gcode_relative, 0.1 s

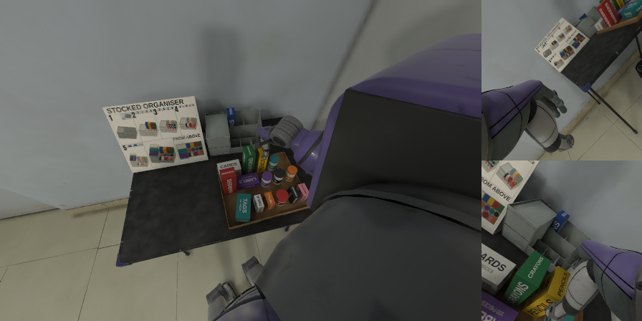R 367 -353 901, 1 0 -100, 93 -36 1, 46, tips 15 5 125, 15 88 125, 6 43 74, -10 41 65. L 176 455 881, 27 3 -96, -81 54 -21, 40, tips 15 -19 124, 24 -74 125, 6 -75 125, -10 -40 66. Base. Head -35 55. Camera 72 -41 1416, 47 -33 -82, -57 -82 0

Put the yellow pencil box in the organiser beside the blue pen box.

T1 G91 G1 X0.0 Y0.0 Z0.0 A0.0 B0.0 C0.0 S39.1
T2 G91 G1 X0.0 Y0.0 Z0.0 A0.0 B0.0 C0.0 S40.1
